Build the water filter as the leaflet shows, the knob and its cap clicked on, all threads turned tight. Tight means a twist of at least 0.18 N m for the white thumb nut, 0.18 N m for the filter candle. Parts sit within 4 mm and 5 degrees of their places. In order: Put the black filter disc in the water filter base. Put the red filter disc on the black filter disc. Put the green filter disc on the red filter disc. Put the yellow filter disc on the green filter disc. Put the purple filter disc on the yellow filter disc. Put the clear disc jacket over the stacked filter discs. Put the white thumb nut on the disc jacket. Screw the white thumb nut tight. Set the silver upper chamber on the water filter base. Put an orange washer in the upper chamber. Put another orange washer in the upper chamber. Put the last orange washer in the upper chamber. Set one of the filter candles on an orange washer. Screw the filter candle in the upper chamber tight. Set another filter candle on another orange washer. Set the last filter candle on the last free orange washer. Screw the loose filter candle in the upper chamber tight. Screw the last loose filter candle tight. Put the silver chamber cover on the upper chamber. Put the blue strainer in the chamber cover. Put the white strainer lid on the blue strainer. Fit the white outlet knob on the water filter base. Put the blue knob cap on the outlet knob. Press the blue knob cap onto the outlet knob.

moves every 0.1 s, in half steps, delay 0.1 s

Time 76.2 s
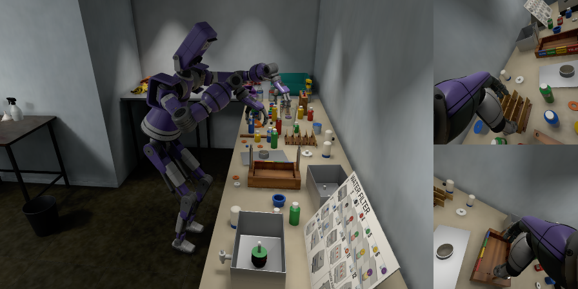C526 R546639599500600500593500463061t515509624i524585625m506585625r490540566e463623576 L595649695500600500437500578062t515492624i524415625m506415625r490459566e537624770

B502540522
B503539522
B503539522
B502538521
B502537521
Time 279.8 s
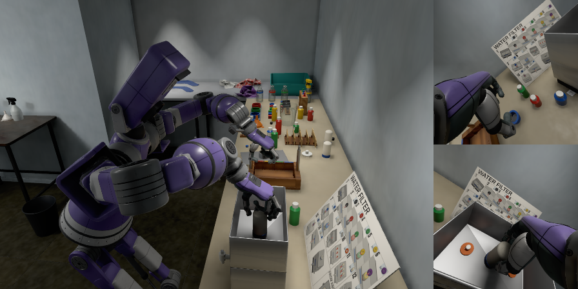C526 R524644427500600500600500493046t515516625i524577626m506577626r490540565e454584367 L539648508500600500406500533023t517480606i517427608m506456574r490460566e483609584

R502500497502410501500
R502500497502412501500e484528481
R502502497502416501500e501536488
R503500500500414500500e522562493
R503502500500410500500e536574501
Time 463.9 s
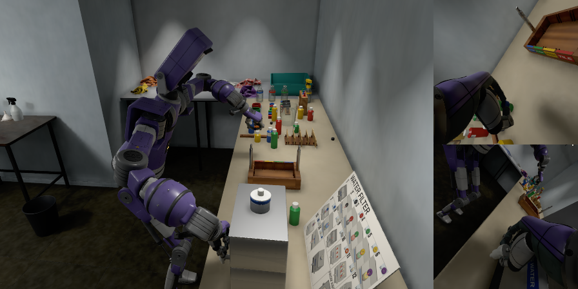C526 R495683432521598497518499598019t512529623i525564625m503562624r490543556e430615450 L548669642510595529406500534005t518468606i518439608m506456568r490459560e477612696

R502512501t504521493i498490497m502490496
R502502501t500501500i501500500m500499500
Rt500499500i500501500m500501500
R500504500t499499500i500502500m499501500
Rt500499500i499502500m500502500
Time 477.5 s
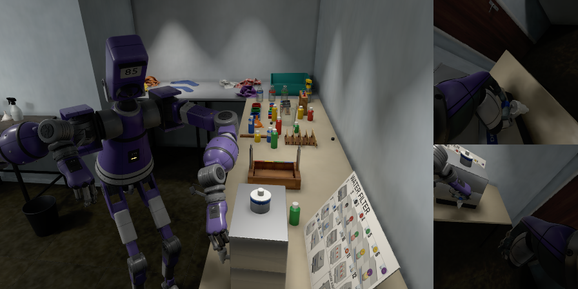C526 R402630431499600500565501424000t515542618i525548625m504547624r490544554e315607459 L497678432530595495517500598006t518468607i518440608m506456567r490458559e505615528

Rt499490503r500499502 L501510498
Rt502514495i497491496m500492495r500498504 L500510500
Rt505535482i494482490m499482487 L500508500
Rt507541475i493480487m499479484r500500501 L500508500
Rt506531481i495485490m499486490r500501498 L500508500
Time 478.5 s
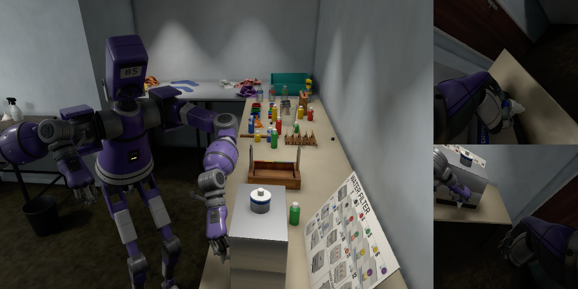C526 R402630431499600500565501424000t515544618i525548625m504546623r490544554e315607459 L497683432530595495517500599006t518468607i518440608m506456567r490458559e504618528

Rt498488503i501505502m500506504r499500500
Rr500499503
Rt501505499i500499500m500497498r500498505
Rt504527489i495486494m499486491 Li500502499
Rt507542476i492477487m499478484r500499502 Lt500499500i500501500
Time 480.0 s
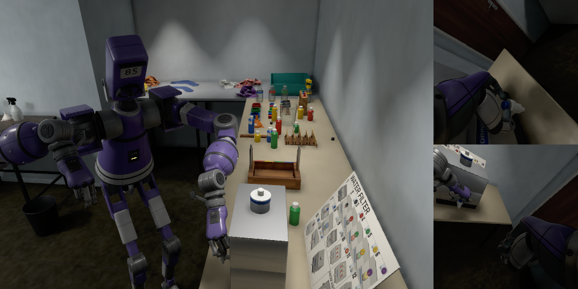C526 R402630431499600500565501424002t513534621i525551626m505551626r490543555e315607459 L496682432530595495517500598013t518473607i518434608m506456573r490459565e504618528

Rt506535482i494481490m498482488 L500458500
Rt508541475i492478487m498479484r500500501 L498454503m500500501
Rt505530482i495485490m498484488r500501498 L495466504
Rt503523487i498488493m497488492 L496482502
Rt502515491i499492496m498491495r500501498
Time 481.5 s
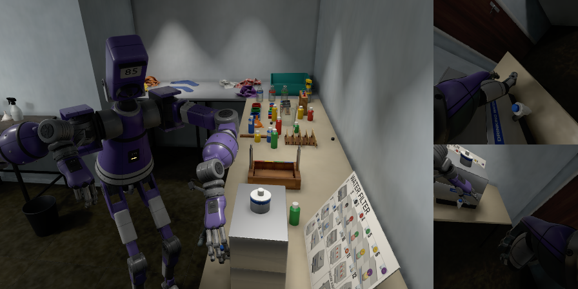C526 R402630431499600500565501424001t514534622i525551626m505550625r490542559e315607459 L496673432530595495517500599031t562403578i524362602m504351607r483366607e506613529

Rm500499499 Lt496497499i498510509m500506505r500495497
Rt501501501m500499500 Lt499515509i491540524m499548522r501521512
Rt501501501m500499500 Lt490530514i492572526m500591503r504571509
Lt477542509i496578513m502594466r507594475
Rt501502500i499499499 Lt467545496i499553501m503560453r506573450
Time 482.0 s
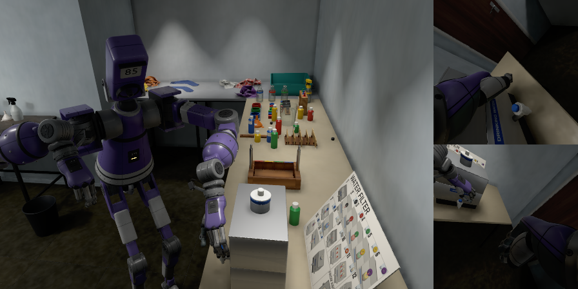C526 R402630431499600500565501424000t515536623i524549625m506549625r490542560e315607459 L496673432530595495517500599000t547423588i517425629m504437612r487430615e506613529

Rt501501500 Lt476529493i499522497r504531456
Lt485518494i499505499
Lt496505499i500503499m500501494r500501494
Rt501510497i498495498m500495497r500500501 Lt498502499i500502499r500499495
Rt504528487i496486493m499486491 Lt498502499i501504499
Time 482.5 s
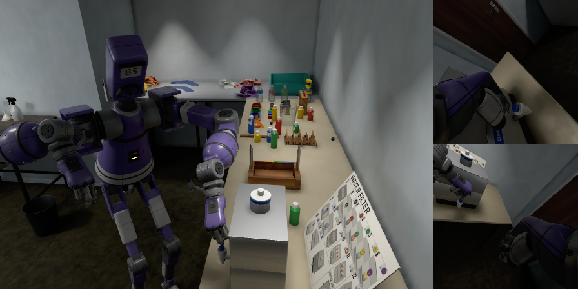C526 R402630431499600500565501424000t515538623i523548624m506548624r490542560e315607459 L496673432530595495517500599000t523454581i517450625m506456575r490461568e506613529

Rt507541474i493478488m498480485r500500499 Li501503499
Rt505533481i495482490m498485489r500501497 L500506500i501504499
Rt503523488i497486493m499490494 L500510500i500501500
Rt502515492i498492496m499494497r500501497 L500514500
Rt501508496i499496498m499498499r500501498 L500512500
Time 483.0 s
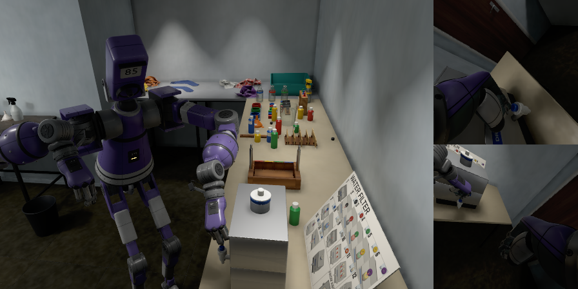C526 R402630431499600500565501424000t515543621i523548624m505545623r490543557e315607459 L496675432530595495517500599000t521456580i517452625m506457575r490460566e505614529

Rt500499500i500499500m500502501r500501498 L500512500
Rt499492502i500502501m502506503r500501498 L500512500
Rr500499500 L499518502e498500496
Rr500499502 L500520503e498502496
Rt500508497i499495498m500496498r500498504 L500522503
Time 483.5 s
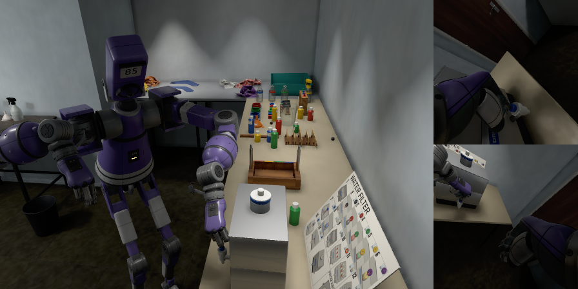C526 R402630431499600500565501424000t515536622i524550625m505550625r490543556e315607459 L496676432531595493517501598000t521456580i517454624m506457575r490460566e505614529

Rt503528487i495486493m499486491 Li499497501
Rt507541474i493479487m498479485r500500501
Rt506535478i494483490m498483487r500501498 Li499496501
Rt504525485i495489494m497487491
Rt502517491i498492496m498491495r500501498 L502524504i499496501
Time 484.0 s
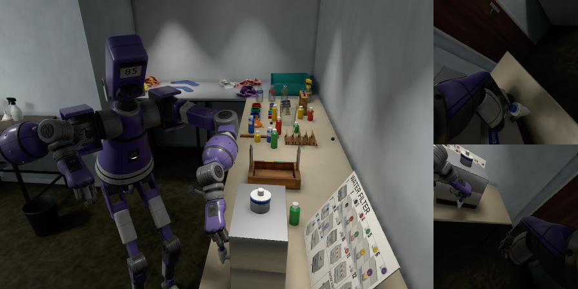C526 R402630431499600500565501424000t515545620i522547624m506547623r490543557e315607459 L496676432530595493517501598000t521456580i518454624m506457575r490460566e505614529

Rt501509495i500494498m498495498r500501498 L500526503
Rt500501498i501498499m497499500r500501498 L499528504
Rt498492501i499504502m497503502r500501498 L501530506
Rt499489502i500505502m500504502 L501532506
Rt499491502m500504502r500499502 Li499494502
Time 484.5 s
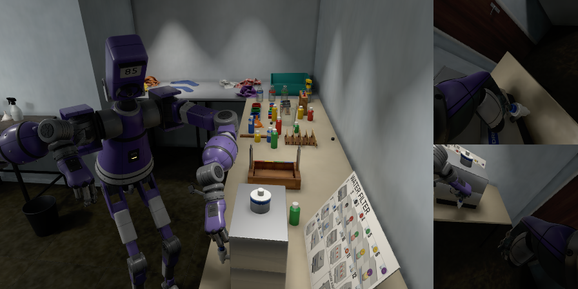C526 R401630432499600500565501424000t515539620i525550626m504549625r490544555e315606459 L496676431531595493517502598000t521456580i518455623m506457575r490460566e505615529

Rt500501500i499498499m500499499r500498504 Li498491503
Rt503524491i496487494m500488493r500498504
Rt506539478i493480488m498480486 Li499493502
Rt506536477m497482487r500501499 L501536506i499491503
Rt505527484i495490494m496487491r500501497 L501538506i499492502
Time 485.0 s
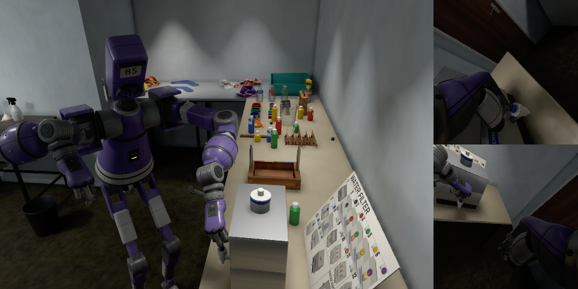C526 R401630432499600500565501424000t515544619i523545623m507547623r490542558e315607459 L496676431531595492517502598000t521456580i518455623m506457575r490460566e505615529

Rt503519489i498492495m496491494 L501542506i499493502
Rt502511494i500495498m497495497r500501498 L501544506
Rt500502498i501498500m496498500r500501498 Li498490503
Rt499494501i500505502m496502502r500501498
Rt499489503i500505502m500504503 L500544510i498489504
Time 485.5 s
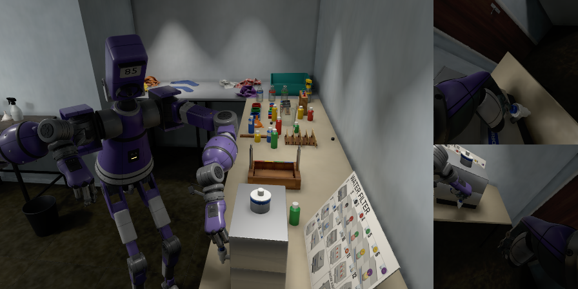C526 R401630432499600500565501424000t515543619i525548625m504548624r490544554e315607459 L496676431531595492518503598000t521456580i518456622m506457575r490460566e505615528

Rr500499502 Li498487505
Rm501502501r500498504 Li498489505
Rt502516494i498493497m500491495r500498505 L501542508i498488504
Rt505534483i495483491m499482488 L503524507i498489504
Rt507541475i493479487m499479484r500501500 L503502507
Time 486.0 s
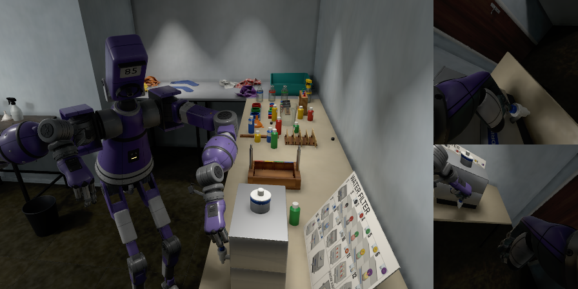C526 R401630432499600500565501424000t515544618i523547624m504546623r490542559e315607459 L495676432531595493517502598000t521456580i518455623m506457575r490460566e505615529

Rt506531480i495483489m499484488r500501498 L502470504i498488504
Rt504524485i499484491m498488491 L503434500i499491502
Rt502516490i499489495m498492495r500501498 L501400498i500502499e502444504
Rt501508495i501493498m498496498r500501498 L502384501i501505499e501436506
Rt499501498i502497500m497499500r500501498 L507384525500492503500i501509498e510436524
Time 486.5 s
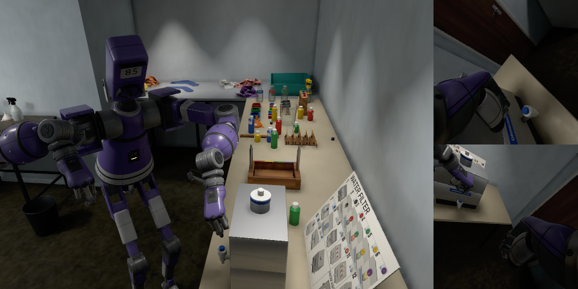C526 R402630431499600500565501424000t517545618i526547624m507546623r490543556e315607459 L496657432530595494517501598000t521456580i516447626m506457575r490460566e506604530

Rt498493502i500504502m497503503r500501498 L515400555501484508500i501505499
Rt498488503i500506501m500505503 L525422586499478512500
Ri500504501r500499502 L531450609500472514500
Rt500500501i499499499m501499499r500498504 L532464618501470516500
Rt503523491i497489495m500488493 L534466622500468517500e535488610
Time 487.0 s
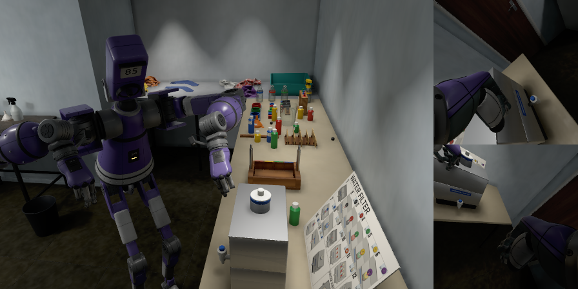C526 R402630431499600500565501424000t514535620i524548625m504550625r490543556e315606459 L502638455521598499496502600000t521456580i517452625m506457575r490460566e515595551

Rt507539478i494482489m499480486e497496500 L533466623500468517500e526490613
Rt506536477r500501499 L533466621500470517500e516498609
Rt505527484i496491494m496487491r500501498 L533468621502470518500e510504612
Rt503519490i498493496m497491494 L532468618503470517500
Rt502511494i501495498m497495497r500501498 L529488608502472514500
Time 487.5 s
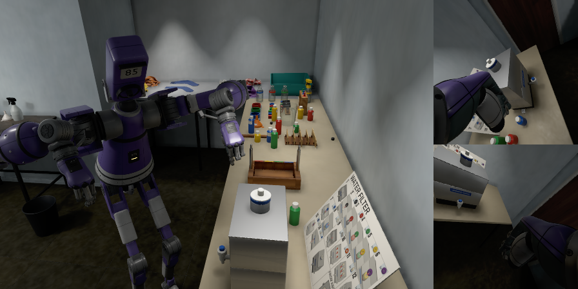C526 R402630431499600500565501424000t514543619i519548624m507547623r490543557e315606460 L510628488506600502468500595000t521456580i517452625m506457575r490460566e519595581

Rt501503498i504498500m497498500r500501498 L523520592501476513500
Rt499494501i502504502m497502502r500501498 L515542555501486508500
Rt499488503i501506502m501505503 L507554522502494504500
Rt500490503m501504502r500499501 L500538503
Rt501500501i499499500m500499499r500498504 L500516500
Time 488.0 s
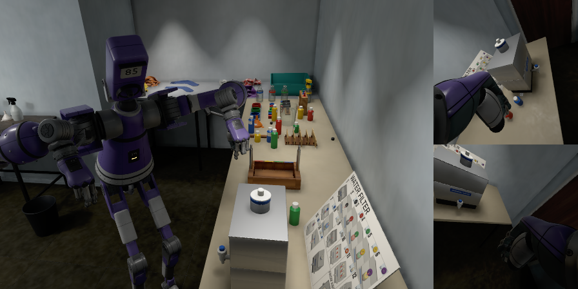C526 R402630431499600500565501424001t514535620i525552626m505551626r490544555e315606460 L513637501500600502458498591000t521456580i517452625m506457575r490460566e518602595

Rt504523491i496487495m500487492
Rt506540478i493478488m498479485
Rt506537476i493480487m498481486r500500499
Rt505533477i494483489m496483488r500501498
Rt505532477m496484488
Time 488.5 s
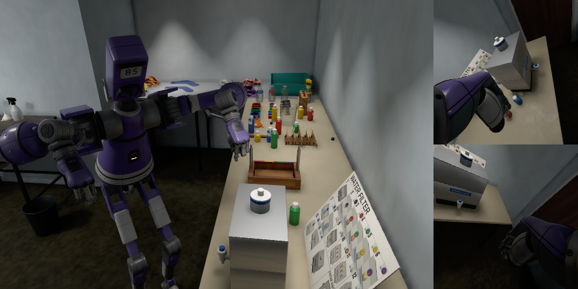C526 R402630431499600500565501424000t515545618i522547624m506546623r490542557e315606460 L513637501500600503458498591000t521456580i517452625m506457575r490460566e518602595

hold
Rt505530477i497482490m496484489
Rt504529477i497483490m496485490
Rr500500499
Rt504529477m495486491
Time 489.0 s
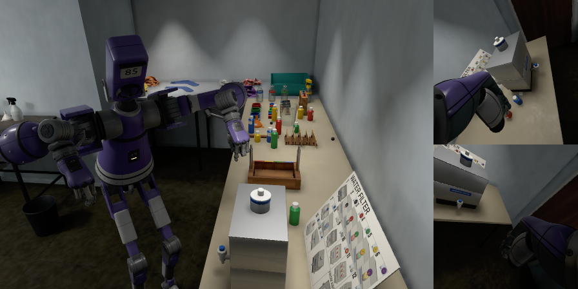C526 R402630431499600500565501424000t515544618i521547624m507546622r490543556e315606460 L513637501500600503458498591000t521456580i517452625m506457575r490460566e518602595

Rt503528477i499484491m495487491
hold
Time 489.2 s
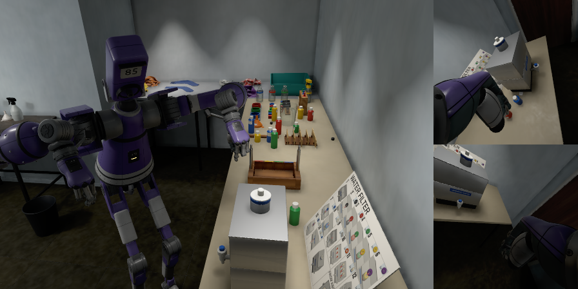C526 R402630431499600500565501424000t515543617i521547623m507546621r490543555e315606460 L513637501500600503458498591000t521456580i517452625m506457575r490460566e518602595

Rm494488492
Rm494489494
Rm494490494
Ri500485492
hold
Rt504529478
Ri499486492
done
